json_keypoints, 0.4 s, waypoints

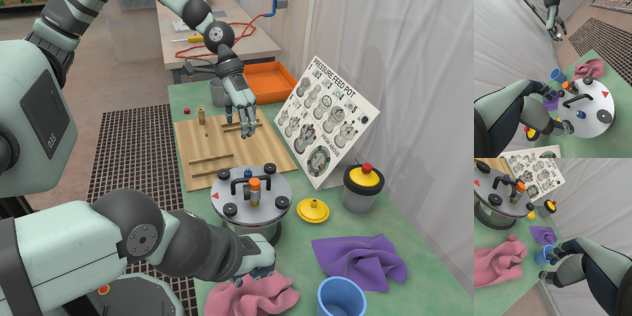R 469 -312 259, 0 0 -100, 91 42 0, 22, tips 13 22 105, 20 56 105, 5 56 105, -8 34 56. L 505 37 309, -3 -3 -100, -41 91 -1, 60, tips 12 -3 105, 20 -76 105, 5 -76 105, -8 -34 55. Camera 427 -577 719, 9 77 -63, 99 -14 -3
{"right": {"points": [469.3, -312.4, 379.2, 450.2, -321.1, 259.2, 488.2, -303.3, 259.2], "thumb": [12.6, 21.9, 104.7], "index": [19.6, 56.4, 105.2], "middle": [5.3, 56.4, 105.4], "ring": [-8.5, 33.7, 55.6]}, "left": {"points": [509.0, 40.2, 428.5, 488.5, 73.6, 308.2, 521.7, 0.4, 309.0], "thumb": [12.4, -2.7, 104.7], "index": [20.2, -75.6, 105.4], "middle": [5.4, -75.7, 105.2], "ring": [-8.2, -34.1, 55.1]}}

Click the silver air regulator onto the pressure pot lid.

{"right": {"points": [469.1, -313.1, 379.0, 449.9, -321.9, 259.0, 488.1, -304.1, 259.0], "thumb": [12.7, 21.5, 104.8], "middle": [5.3, 55.8, 105.4], "ring": [-8.6, 33.7, 55.8]}, "left": {"points": [484.7, 136.6, 441.7, 458.7, 168.0, 321.8, 507.2, 103.3, 321.6], "thumb": [12.5, -3.0, 104.7], "index": [19.5, -75.4, 105.4], "middle": [5.3, -75.2, 105.0], "ring": [-8.2, -34.1, 55.2]}}
